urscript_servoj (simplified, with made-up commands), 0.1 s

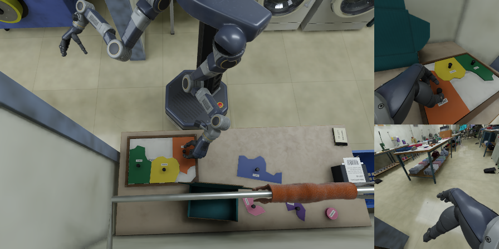R joints 6 62 85 89 -6 -99 -33, 499 -463 101, 44 55 -71, 78 -62 0, 96, tips 15 -12 123, 21 106 124, 4 106 125, -13 107 122, -28 104 102. L joints -39 25 98 114 22 -86 -8, 446 333 47, 41 -50 -76, -77 -63 0, 16, tips 15 -24 124, 15 -65 126, 6 -45 66, -10 -42 58, -22 -41 53. Torso joints 472. Base. Camera 592 498 1133, -22 -22 -95, -71 70 0
right: servoj([0.1048, 1.0794, 1.4904, 1.5542, -0.1049, -1.7194, -0.5677])
right: rq_move(0)
right: set_thumb([0.015, -0.012, 0.123])
right: set_index([0.021, 0.106, 0.124])
right: set_middle([0.004, 0.106, 0.125])
right: set_ring([-0.013, 0.107, 0.122])
right: set_little([-0.028, 0.104, 0.102])
left: servoj([-0.6863, 0.4434, 1.7049, 1.9935, 0.3774, -1.5005, -0.1459])
left: rq_move(213)
left: set_thumb([0.015, -0.024, 0.124])
left: set_index([0.015, -0.065, 0.126])
left: set_middle([0.006, -0.045, 0.066])
left: set_ring([-0.010, -0.042, 0.058])
left: set_little([-0.022, -0.041, 0.053])
set_torso([0.472])
set_base([0.000, 0.000, 0.0000])

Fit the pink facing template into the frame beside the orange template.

left: servoj([-0.5181, 0.4440, 1.6033, 2.0501, 0.3796, -1.6003, -0.1059])
left: rq_move(179)
left: set_thumb([0.015, -0.017, 0.124])
left: set_index([0.015, -0.076, 0.126])
left: set_middle([0.006, -0.043, 0.070])
left: set_ring([-0.010, -0.040, 0.064])
left: set_little([-0.021, -0.039, 0.056])
set_base([0.000, 0.000, -0.0001])
